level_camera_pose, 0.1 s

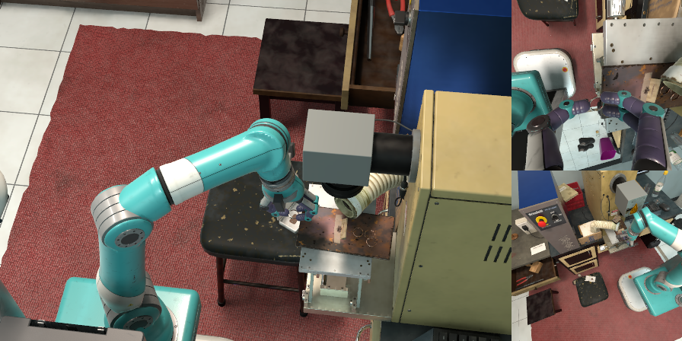R 9 1370 797, 20 98 -2, 97 -20 -15, 12, tips 0 -15 108, 10 11 109, -10 13 109. Camera 2319, -4 84 55, 100 5 0
R502842449520598498597480485012t500500500i500500500m500500500

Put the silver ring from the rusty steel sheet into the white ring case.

R497842452523597504597477497000t500502499i500498499m500497499
